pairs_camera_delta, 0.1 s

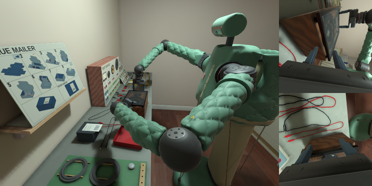R -8 -26 1312, -1 92 40, 99 7 -13, 88. L -53 99 995, 40 3 92, 44 -88 -17, 50. Base. Camera 1443, 1 -92 -40

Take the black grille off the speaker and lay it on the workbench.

R: position x=+0 y=+0 z=+0 rotation rx=-0.1 ry=+0.0 rz=+0.1 | L: position x=-1 y=+6 z=-5 rotation rx=-10.0 ry=+5.4 rz=+16.2 | base forward=+0 left=+0 turn_left=+0.0
